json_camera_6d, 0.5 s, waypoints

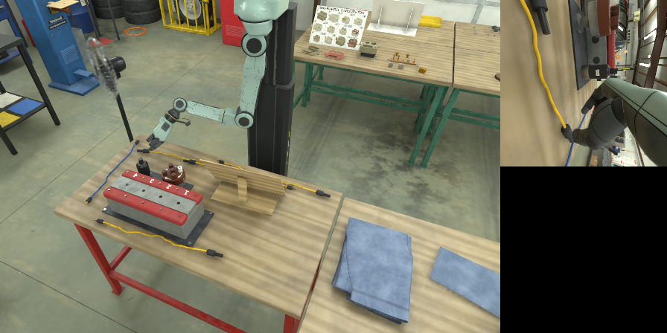R -520 -116 1811, -69 48 54, -11 67 -73, 23, tips 20 27 148, 20 85 150, 8 53 89, -13 48 79. Base. Camera 1186, -2 -74 -67
{"arm": {"position": [-0.520, -0.116, 1.811], "rotation": [0.718, 0.563, 0.411, -0.107, 0.672, -0.733], "gripper": 0.023, "thumb": [0.020, 0.027, 0.148], "index": [0.020, 0.085, 0.150], "middle": [0.008, 0.053, 0.089], "ring": [-0.013, 0.048, 0.079]}, "base": [0.000, 0.000, 0.000]}

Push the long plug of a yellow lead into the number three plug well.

{"arm": {"position": [-0.556, -0.088, 1.853], "rotation": [0.717, 0.563, 0.411, -0.107, 0.671, -0.733], "gripper": 0.023, "thumb": [0.020, 0.027, 0.148], "index": [0.020, 0.085, 0.150], "middle": [0.008, 0.053, 0.089], "ring": [-0.013, 0.048, 0.080]}, "base": [0.000, 0.000, 0.000]}
